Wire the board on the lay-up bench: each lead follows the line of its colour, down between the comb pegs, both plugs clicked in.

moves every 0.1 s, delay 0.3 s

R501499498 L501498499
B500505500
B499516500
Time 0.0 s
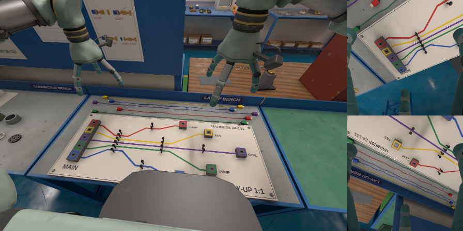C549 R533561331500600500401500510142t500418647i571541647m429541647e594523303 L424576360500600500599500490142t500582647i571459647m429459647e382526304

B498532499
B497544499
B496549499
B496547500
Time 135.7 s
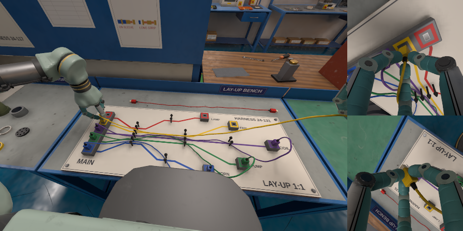C548 R599558297542590488410543505010t500490644i515505645m487505645e625508255 L414611347499600500510500599010t500512646i511493647m488493647e368543295

L498507502t500488494i481510489m519511489
L498509501i482510489
L499512501m520510488
L498514501
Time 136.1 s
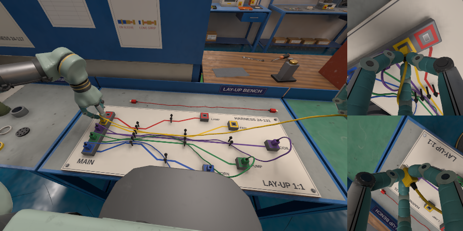C548 R599558297542590488410543505010t500490644i515505645m487505645e624508255 L414611348499600500510500599008t500510645i510494647m487494647e368543295

L498516502
L498515502
hold
hold
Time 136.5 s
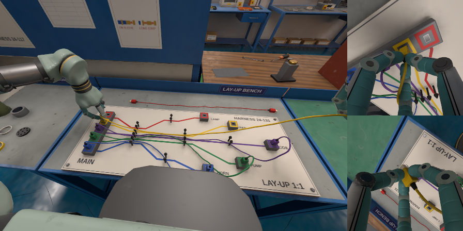C548 R599558298542590489410543505010t500490644i515505645m487505645e624508256 L414612349499600500510500600007t500509645i511494647m488493647e368544296

hold
hold
R502504501i476496486m525496486 L498507500t500492495i482510489m518511489
R506511500t500500501i477497487m523497487 L499502499t500498498i490506494m511506494
R511519499t500499501i478497488m522497488 L499498500t500506501i500500498m501500498
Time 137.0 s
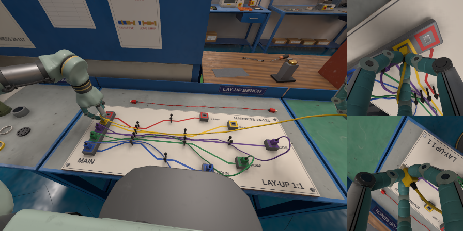C548 R599558298542590489410543505010t500490644i515505645m487505645e624508257 L414612349500600500510500600007t500508645i511494647m488493647e368544297

R515524498 L500495503t500510502i506496500m496497500
R517526496i479497489m521497489 L501488512502499500500t500510502i506496500m495497500
R518527496 L504478520502497501500t500506501
R519528495 L511464523506489503500t500502500
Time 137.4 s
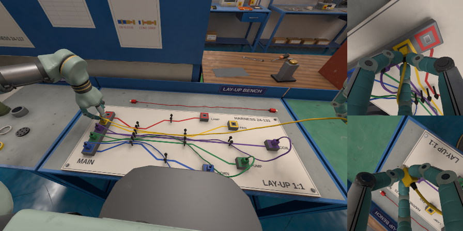C548 R603563297542590488410543505011t500490644i515506645m487505645e627512254 L414612348499600500510501599013t500514646i512493646m487492646e369543295

R519527496500500499500i480497490m520497490 L517455521509482506500
R516524497 L515462513509483506500m500501500
R512518498 L509477506m501500500
R507511498i480498490 L502492501502496501500m501500500
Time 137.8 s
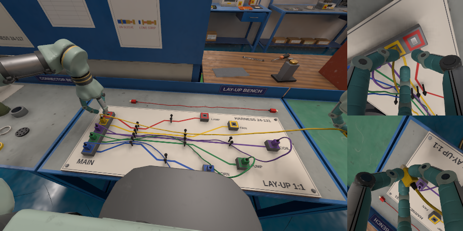C548 R609573296543590488410543505011t500490644i515506645m487505645e632519251 L416603355497600504501496600023t500519647i517490646m483490647e372539299

hold
hold
hold
hold
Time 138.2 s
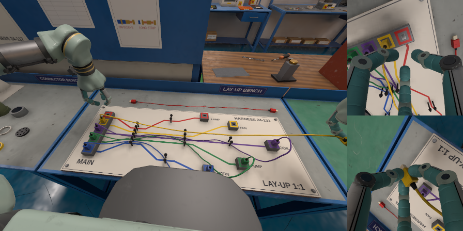C548 R612578296543589488410544505011t500490644i515506645m487505645e633523250 L418598357493599509492491599023t500519647i517490647m484490647e374536301

hold
hold
hold
hold
